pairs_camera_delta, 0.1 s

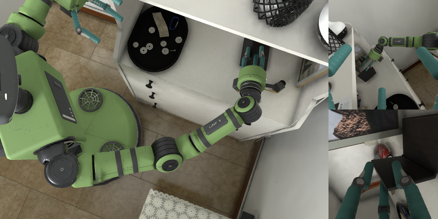R 304 -190 904, 26 -83 50, 34 56 76, 34. L -115 -202 625, 81 58 9, -58 81 -9, 102. Camera 957, -1 -18 -98

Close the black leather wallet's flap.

R: position x=+34 y=+11 z=+10 rotation rx=-4.0 ry=+8.9 rz=+1.5 | L: position x=+0 y=+0 z=+0
